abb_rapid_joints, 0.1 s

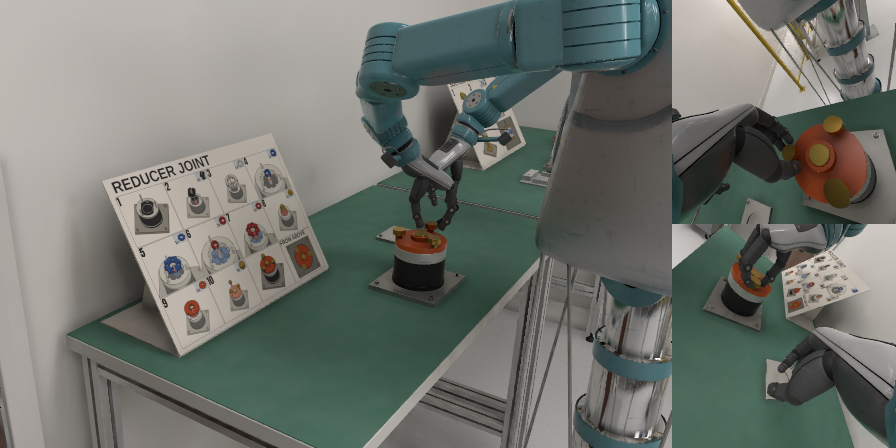R joints 85 22 -134 57 -12 33 91, 528 -145 104, 0 0 -100, 25 97 0, 10, tips 16 29 124, 15 65 126, 7 43 74. L joints 81 9 -118 60 -42 57 81, 421 21 120, 1 1 -100, 62 79 2, 26, tips 15 -26 124, 24 -67 126, 6 -67 126. Torso joints 470. Base. Camera -363 1022 589, 68 -64 -36, -68 -73 3
T_ROB_R: MoveAbsJ [85.0,21.5,-134.0,57.0,-12.3,32.9,91.0], vmax, fine, tool0;
T_ROB_R: g_MoveTo 10.4;
T_ROB_R: Set_thumb [15.5,28.6,124.2];
T_ROB_R: Set_index [15.4,64.7,125.6];
T_ROB_R: Set_middle [6.6,43.3,74.3];
T_ROB_L: MoveAbsJ [80.6,9.2,-117.8,59.9,-42.2,57.3,80.7], vmax, fine, tool0;
T_ROB_L: g_MoveTo 26.1;
T_ROB_L: Set_thumb [14.9,-26.1,124.4];
T_ROB_L: Set_index [24.1,-67.4,125.7];
T_ROB_L: Set_middle [6.0,-66.9,125.6];
Set_torso [469.6];
Set_base [0.0,0.0,0.0];

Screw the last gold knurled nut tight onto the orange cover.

T_ROB_R: MoveAbsJ [85.0,21.6,-134.0,57.0,-12.3,32.9,90.9], vmax, fine, tool0;
T_ROB_R: g_MoveTo 10.6;
T_ROB_R: Set_thumb [15.6,28.0,124.2];
T_ROB_R: Set_index [15.3,65.4,124.7];
T_ROB_R: Set_middle [6.6,43.4,74.5];
T_ROB_L: MoveAbsJ [85.7,16.7,-124.4,77.9,-43.4,31.1,107.1], vmax, fine, tool0;
T_ROB_L: g_MoveTo 26.3;
T_ROB_L: Set_thumb [14.7,-26.6,124.4];
T_ROB_L: Set_index [24.2,-66.8,125.7];
T_ROB_L: Set_middle [6.0,-67.0,125.6];
